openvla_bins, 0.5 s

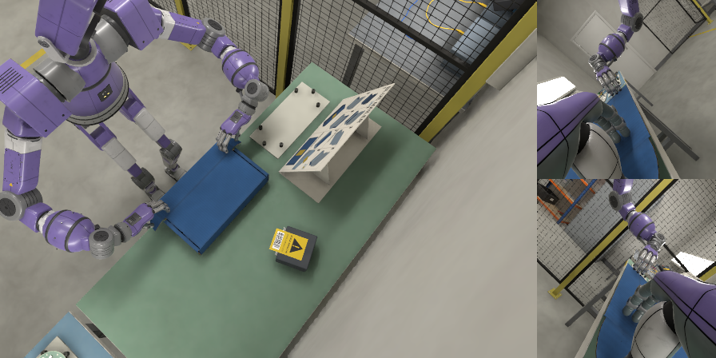R -388 127 1310, 35 15 93, 53 -85 -6, 60, tips 15 9 125, 21 85 126, 4 84 126, -12 85 122. L -148 -136 1411, -14 68 72, 67 -47 58, 60, tips 14 -9 124, 21 -84 125, 4 -85 125, -13 -85 122. Base. Camera 1349, 2 -34 -94

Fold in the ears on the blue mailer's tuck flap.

137 121 141 165 157 115 162 128 126 128 128 128 128 128 128 128 128 128 128 119 141 133 90 100 140 159 128 129 128 128 128 128 128 128 128 128 128 128 128 128 128
